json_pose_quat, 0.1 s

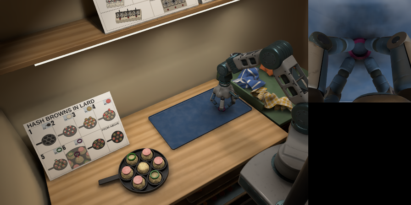R 568 -73 31, 0 0 -100, 71 71 0, 30, tips 0 -25 157, 25 0 158, 0 25 157, -24 0 157. Base. Camera -227 685 1024, 69 -30 -66, -47 -88 -9
{"arm": {"position": [0.568, -0.073, 0.031], "rotation": [0.001, -0.382, -0.924, 0.001], "gripper": 0.030, "thumb": [0.000, -0.025, 0.157], "index": [0.025, 0.000, 0.158], "middle": [0.000, 0.025, 0.157], "ring": [-0.024, 0.000, 0.157]}, "base": [0.000, 0.000, 0.000]}

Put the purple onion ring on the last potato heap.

{"arm": {"position": [0.568, -0.073, 0.029], "rotation": [0.000, -0.382, -0.924, 0.001], "gripper": 0.031, "index": [0.024, 0.000, 0.158], "ring": [-0.024, 0.000, 0.158]}}
